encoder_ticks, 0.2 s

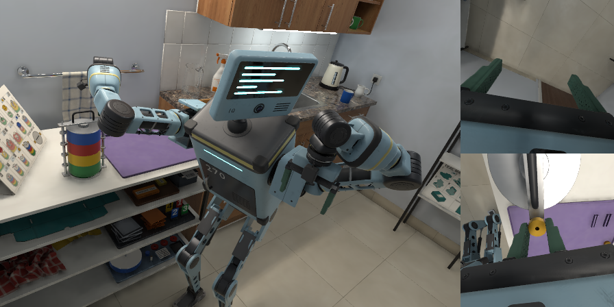R joints 131 4 69 116 -110 -102 60, 240 -568 265, 0 0 -100, -9 -100 0, 27. L joints 31 123 40 113 -41 109 -137, 305 342 425, 0 0 -100, 0 100 0, 110. Torso joints 385. Base. Camera 1034 492 921, -76 -41 -50, -56 80 20
3544,2099,2835,3364,792,893,2736,27,2395,3446,2505,3329,1587,3283,488,110,385,0,0,2048

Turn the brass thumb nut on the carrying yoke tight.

3546,2098,2842,3364,792,901,3034,0,2394,3448,2505,3329,1587,3281,489,110,386,0,0,2048
